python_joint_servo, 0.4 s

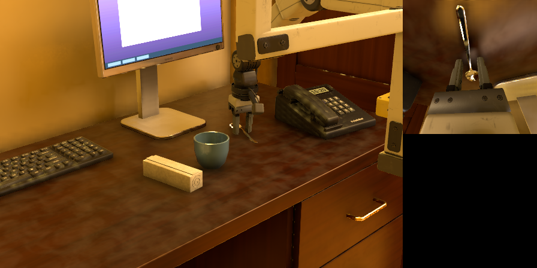R joints 15 86 45 -1 44 6, 702 -159 765, 8 -3 -100, 34 94 0, 26. Camera -350 1005 1352, 67 -65 -36, -70 -72 -1
arm.servo_j([0.260, 1.494, 0.788, -0.011, 0.771, 0.097])
arm.gripper.move(0.026)

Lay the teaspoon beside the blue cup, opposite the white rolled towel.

arm.servo_j([0.260, 1.499, 0.785, -0.011, 0.771, 0.097])
arm.gripper.move(0.007)
